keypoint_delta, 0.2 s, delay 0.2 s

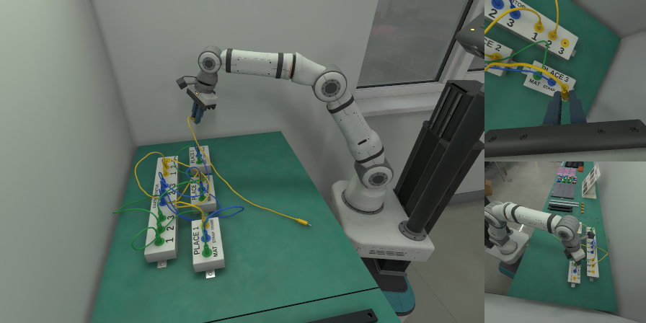R -175 417 850, -34 94 10, -63 -30 72, 12. Base. Camera 1424, -1 59 81, 100 1 0

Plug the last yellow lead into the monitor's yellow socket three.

R435527490460483476481493466
